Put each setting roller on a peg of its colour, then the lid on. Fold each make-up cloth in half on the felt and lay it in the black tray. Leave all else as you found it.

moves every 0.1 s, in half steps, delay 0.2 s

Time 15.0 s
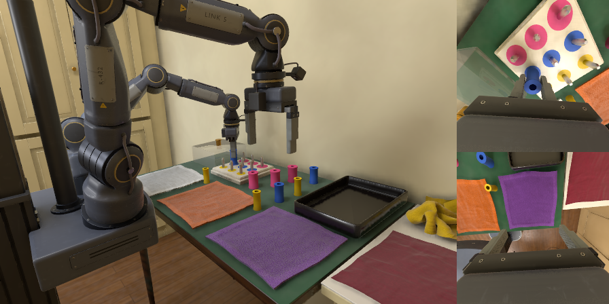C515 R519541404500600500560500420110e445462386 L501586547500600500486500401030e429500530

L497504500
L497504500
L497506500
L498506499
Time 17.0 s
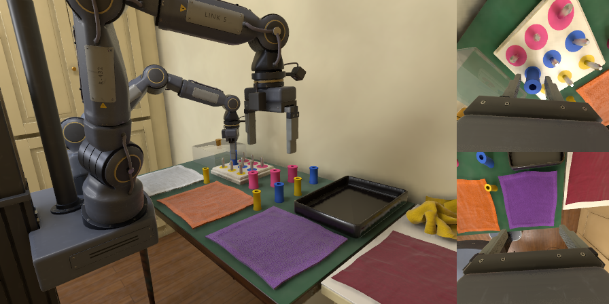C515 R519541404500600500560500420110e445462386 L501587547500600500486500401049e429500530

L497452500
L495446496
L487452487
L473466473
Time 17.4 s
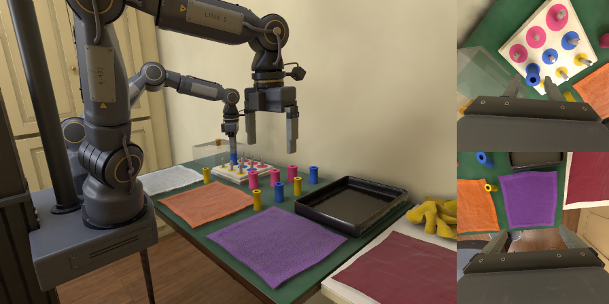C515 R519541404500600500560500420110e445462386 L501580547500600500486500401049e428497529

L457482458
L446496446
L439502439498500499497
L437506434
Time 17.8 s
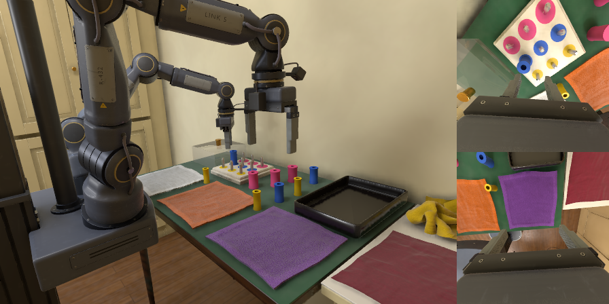C515 R519541404500600500560500420110e445462386 L495574540500600501486501401049e423489527

L437506434
L439506436
L441506443
L452512454
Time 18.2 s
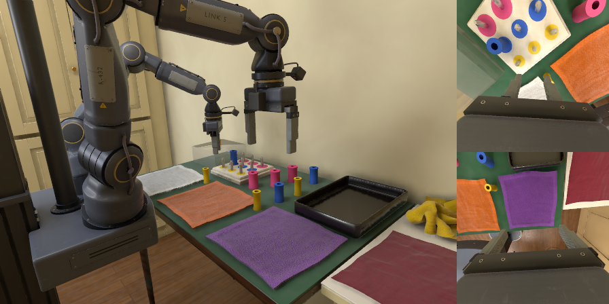C515 R519541404500600500560500420110e445462386 L482575526501600500486500401046e414479523

L463522463
L477534477
L486542486
L492548494
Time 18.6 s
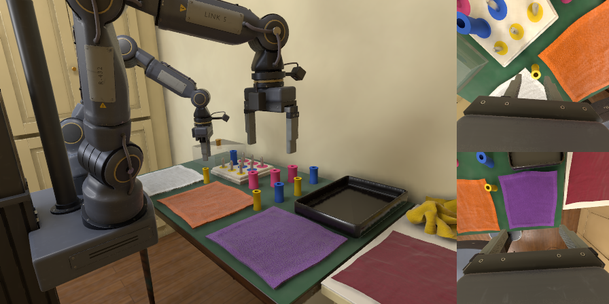C515 R519541404500600500560500420110e445462386 L473579517501600500486500401046e409474520

L496548499
L497548500
L499540502
L497532500
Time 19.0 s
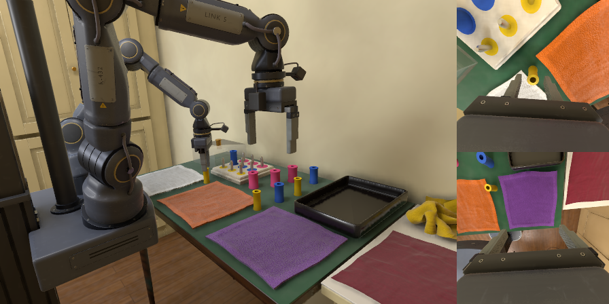C515 R519541404500600500560500420110e445462386 L472589516500600500486500401046e413477520

L499518502500500500500
L497508500
hold
hold
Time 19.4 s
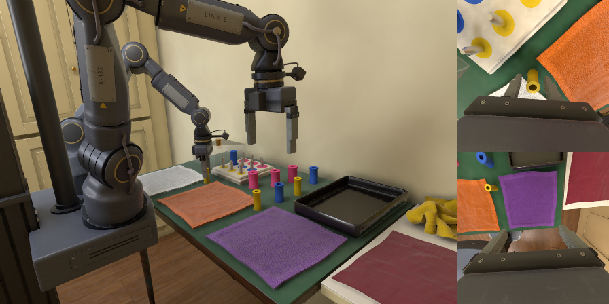C515 R519541404500600500560500420110e445462386 L472595516500600500486500401046e417480521

L497498500500500500497
hold
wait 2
L499498502500500500497
hold
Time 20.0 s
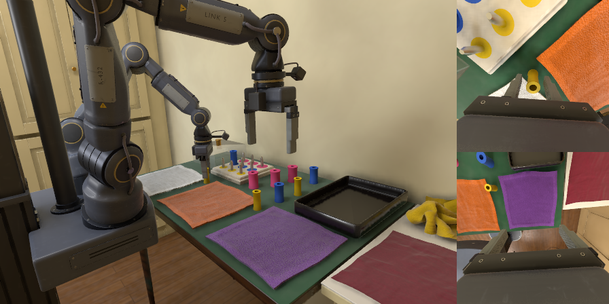C515 R519541404500600500560500420110e445462386 L472595516500600500486500401043e417480521

L497498500500500500497
hold
L498500499500500500497
hold
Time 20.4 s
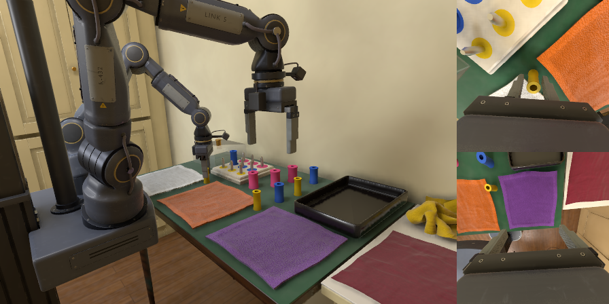C515 R519541404500600500560500420110e445462386 L472595516500600500486500401037e417481521

L497498500500500500497
L497498500
L497498500500500500497
hold
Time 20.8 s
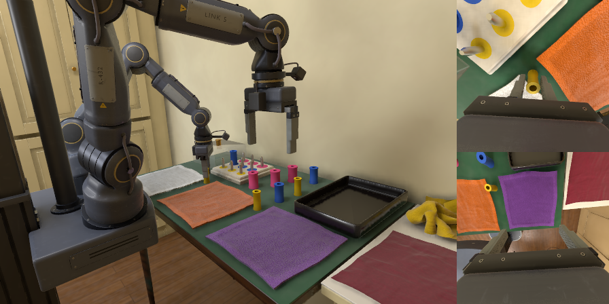C515 R519541404500600500560500420110e445462386 L472595516500600500486500401031e417481521

L497498500500500500497
hold
L499500502500500497497
hold
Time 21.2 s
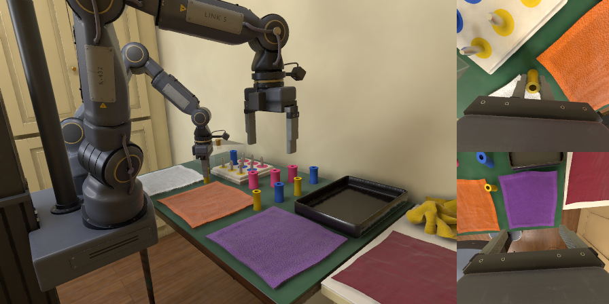C515 R519541404500600500560500420110e445462386 L472595516499600500486500401025e417481521

L497500500500500500497
hold
hold
hold
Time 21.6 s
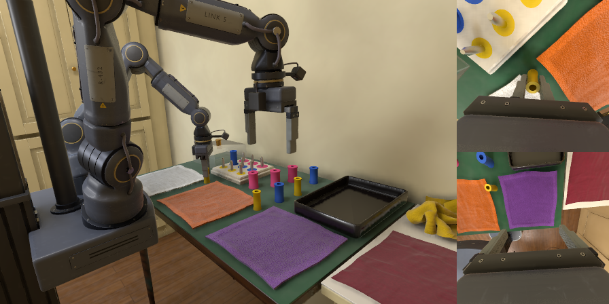C515 R519541404500600500560500420110e445462386 L472595516500600500486500401025e417480521

L497492500
L497484500
L500468500
L500452500
L497440500
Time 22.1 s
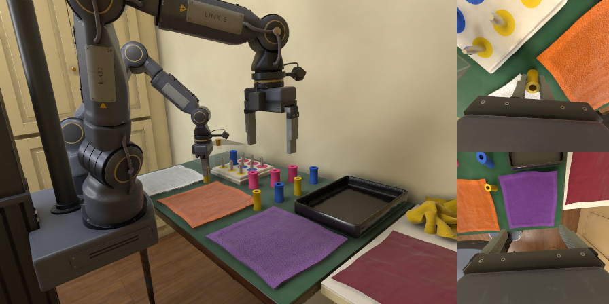C515 R519541404500600500560500420110e445462386 L472594516500600500486500401025e417480521

L497434500
L502432504
L508436512
L521452532
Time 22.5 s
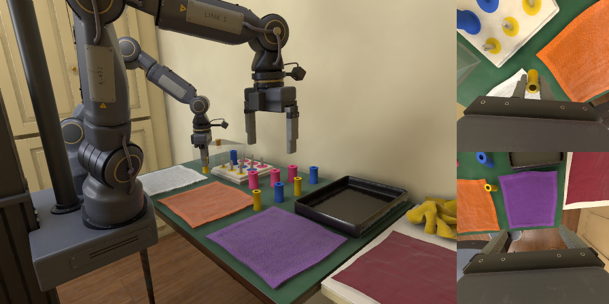C515 R519541404500600500560500420110e445462386 L472583516500600500486500401025e411475520

L534470550
L545488562
L548496564
L543500558
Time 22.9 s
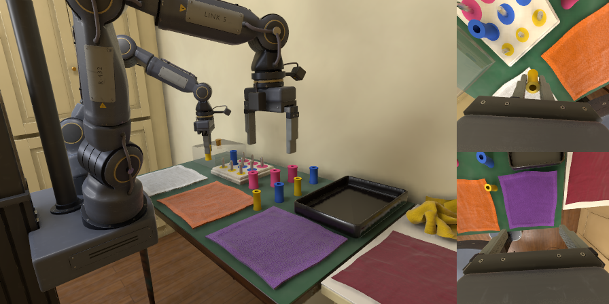C515 R519541404500600500560500420110e445462386 L477572522500600500486500401025e409475521

L534500547
L524504537
L519508528
L510512516
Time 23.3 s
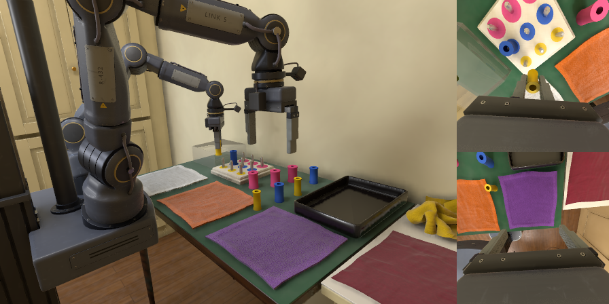C515 R519541404500600500560500420110e445462386 L486572534500600499486499401025e415481525

L502514507
L499508502
hold
hold
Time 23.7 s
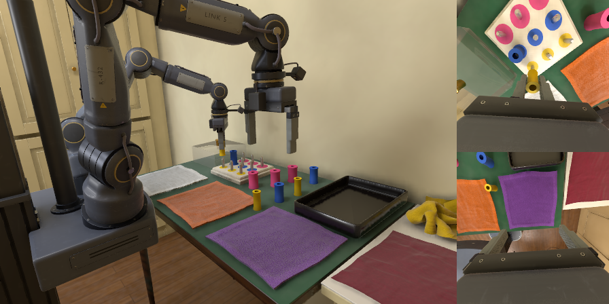C515 R519541404500600500560500420110e445462386 L489575538500600500486500401025e418485527

hold
L498502499
L498506499
L498510499
L497510500
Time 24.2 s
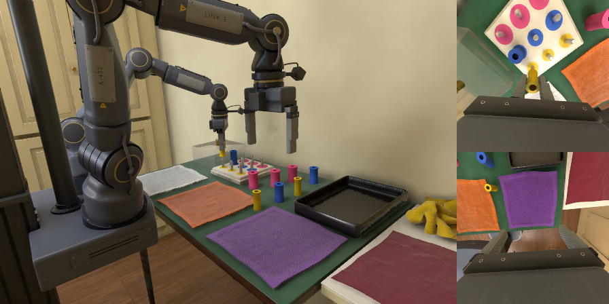C515 R519541404500600500560500420110e445462386 L489575538500600500486500401025e418485527

L497510500
L497510500
L497510500
L497510500
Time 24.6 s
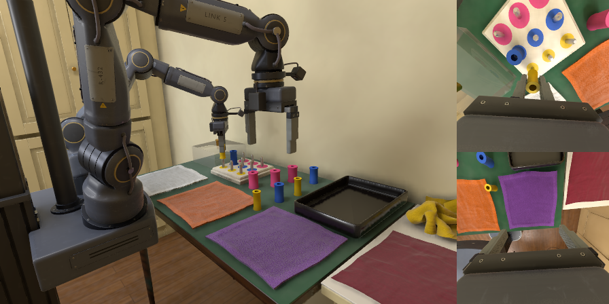C515 R519541404500600500560500420110e445462386 L489578538500600500486500401025e419486527

L497510500
L497510500
L497510500
L498510499
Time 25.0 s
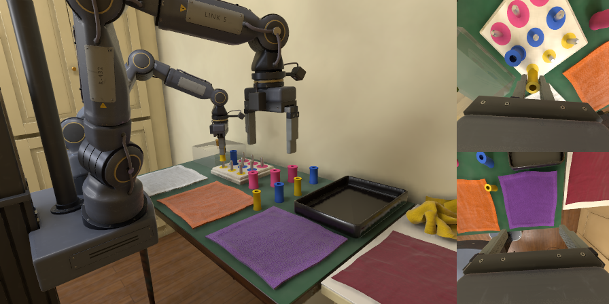C515 R519541404500600500560500420110e445462386 L489580538500600500486500401025e420486527

L498510499
L497510500
L497510500
L497510500
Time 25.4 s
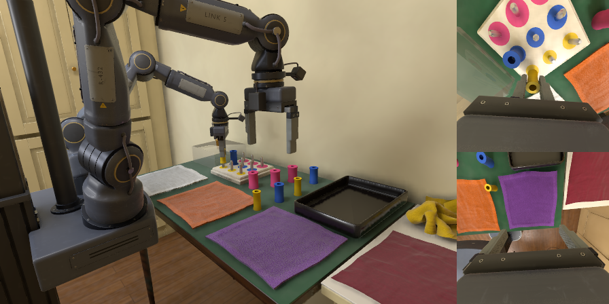C515 R519541404500600500560500420110e445462386 L489583538500600500486500401025e420487527

L497510500
L499510502
L497510500
L497508500
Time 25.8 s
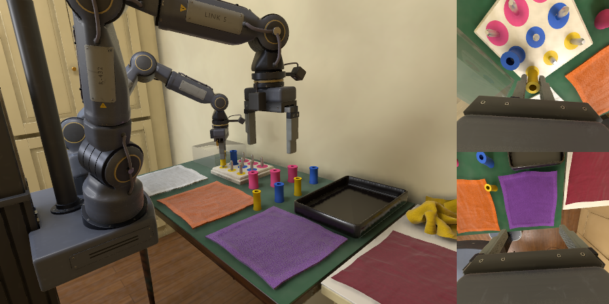C515 R519541404500600500560500420110e445462386 L489585538500600500486500401025e421488528

L497506500
L497506500
L498504499
L498504499
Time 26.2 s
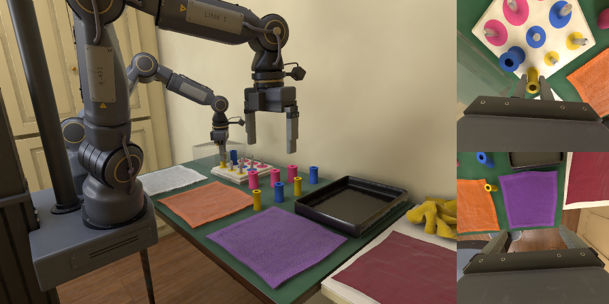C515 R519541404500600500560500420110e445462386 L489587538500600500486500401025e422489528

L498504499
L497504500
L497498500
hold
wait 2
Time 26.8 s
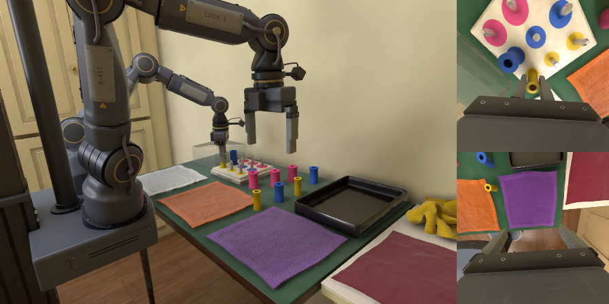C515 R519541404500600500560500420110e445462386 L489588538500600500486500401025e422489528

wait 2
R497500507501498498500 L497498500500500500521
R498504516501496498495
R496508530502494497500 L499492502
R498514544504490498490 L499482502
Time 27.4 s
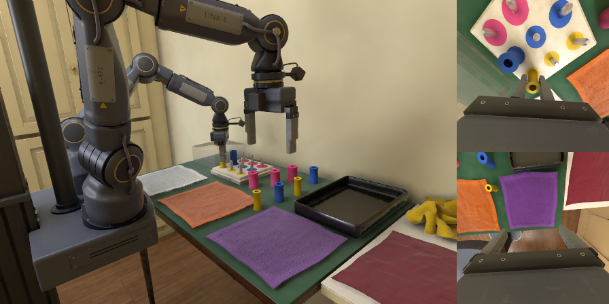C515 R519541405501600501560500420110e445462386 L489588538500600500486500401025e422489528

R497520562505486497500 L498466499
R497524574507482495492 L497454500
R495526583511480493500 L496444502
R495528586511480493494 L493444505
